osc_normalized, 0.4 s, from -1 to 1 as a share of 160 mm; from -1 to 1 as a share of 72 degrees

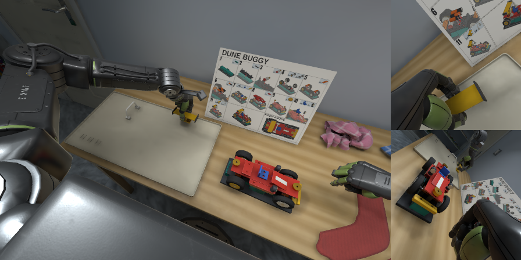R 405 -308 107, 23 21 -95, 19 95 26, 0, tips 21 44 80, 17 48 125, 6 43 75, -10 40 66, -22 39 60. L 498 241 82, -22 0 -98, -98 -1 22, 22, tips 15 -27 124, 24 -65 125, 6 -62 125, -10 -41 59, -22 -41 53. Base. Head 22 55. Camera 90 27 626, 53 22 -82, 38 -93 0

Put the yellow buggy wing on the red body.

[0.000, 0.000, 0.000, 0.000, 0.000, 0.000, 1.00, 0.000, 0.000, 0.000, 0.000, 0.000, 0.000, 0.000, 0.000, 0.000, 0.000, 0.000, 0.000, 0.000, 0.000, 0.000, -0.097, -0.217, 0.081, -0.007, -0.009, -0.162, 0.85, 0.000, 0.000, 0.000, 0.000, 0.000, 0.000, 0.000, 0.000, 0.000, -0.006, -0.004, -0.005, -0.003, -0.004, -0.010, 0.000, 0.000, 0.000, 0.000, 0.000]
